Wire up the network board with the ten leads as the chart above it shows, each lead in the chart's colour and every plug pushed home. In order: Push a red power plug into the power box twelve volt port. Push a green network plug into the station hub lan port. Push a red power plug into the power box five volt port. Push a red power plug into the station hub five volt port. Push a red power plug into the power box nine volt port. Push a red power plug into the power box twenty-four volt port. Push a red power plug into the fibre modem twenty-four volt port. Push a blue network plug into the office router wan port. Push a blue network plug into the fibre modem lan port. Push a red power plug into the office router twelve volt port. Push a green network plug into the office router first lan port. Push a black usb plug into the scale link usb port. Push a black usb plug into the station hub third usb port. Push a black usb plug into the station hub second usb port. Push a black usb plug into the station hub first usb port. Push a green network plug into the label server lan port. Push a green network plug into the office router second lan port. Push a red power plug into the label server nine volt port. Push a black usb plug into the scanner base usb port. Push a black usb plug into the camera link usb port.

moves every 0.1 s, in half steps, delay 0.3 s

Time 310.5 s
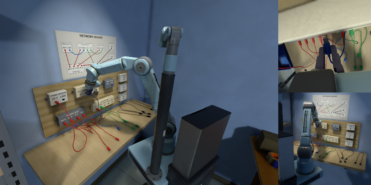C521 R408590464463590524556501583015e504528431

R489500507
R489500507
R489500509
R489500507
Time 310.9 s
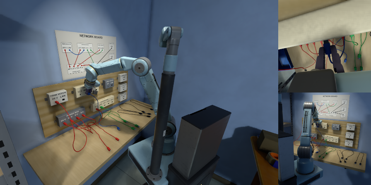C521 R406590466463590524556501583015e502529432

R486500510
R484500511
R483500513
R489500507
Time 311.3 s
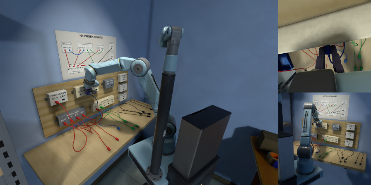C521 R405590466464590524556501583015e501530433

R494500504
R497500501
R502500501
R503500499
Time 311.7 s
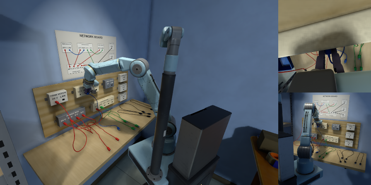C521 R404590467465590524557501582015e500531433

hold
hold
R503500499500500500510
R503500499500500500508
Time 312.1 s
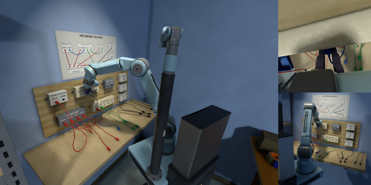C521 R404590467463590524556501583015e501530433

R502500501
hold
R499500502
R498498499
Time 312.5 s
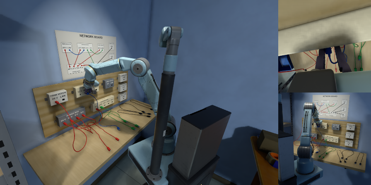C521 R404590467463590524556501583023e501530433

R501496498
R506490494
R520484485500496500500
R545476473500488500500
R565478463500474500500
R571492463500454500500
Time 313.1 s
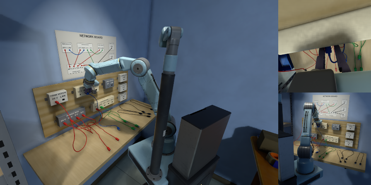C521 R405589466463590524556501583023e503529432

R570510468501438498500
R563522477501436498500
R557528481500438500500
R553534486498440499500
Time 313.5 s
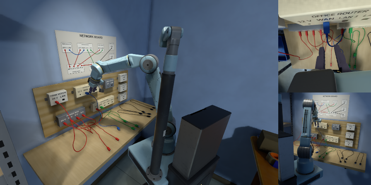C521 R419586458458590514532500595023e520522431

R551538492500442500500
R549542493500442500500
R548544495500440500500
R549548499500440500500
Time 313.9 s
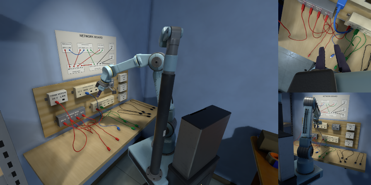C521 R431593455457590493486501599023e528520433

R550552502501436498500
R550556502501432498500
R547560503500432500500
R546562507500432500500
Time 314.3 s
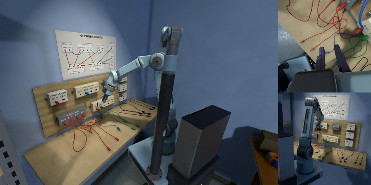C521 R443603454464590475444500583023e528521438

R546564509502430501500
R543566510502430501500
R540566511500432500500
R536566512500432500500
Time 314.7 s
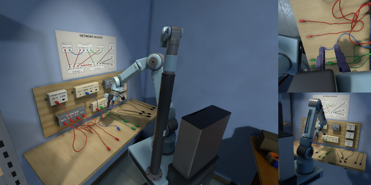C521 R453616455482590461410501543023e523524447

R535568514500432500500
R532568513500436500500
R525566513500442500500
R520560509502450501500e472534546
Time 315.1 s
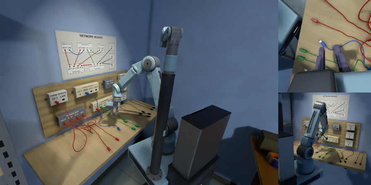C521 R462631458504590457400500491023e515530459

R513550506502466501500e483532545
R507538504500480500500e488528536
R501524503e491516520
R500512500500496500500e495508509
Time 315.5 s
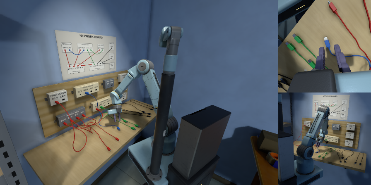C521 R467645460520591463412500452023e509538469

hold
hold
R500504500
R500512500
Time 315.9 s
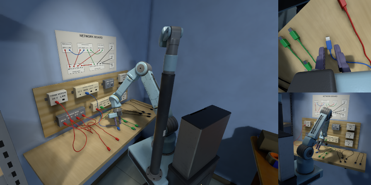C521 R468650460523590464416500446023e508540472

R500526500
R498534499
R498534499
R500528500
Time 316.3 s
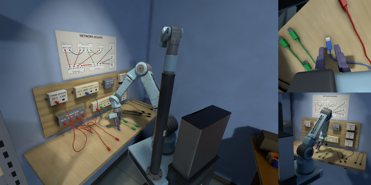C521 R468652460523590464416500446023e506542473

R499518502
R500508500502500501477
R500502500
R500500500500500500500
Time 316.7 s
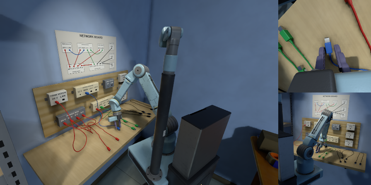C521 R467659460523590464416500446023e503546476

hold
hold
hold
hold
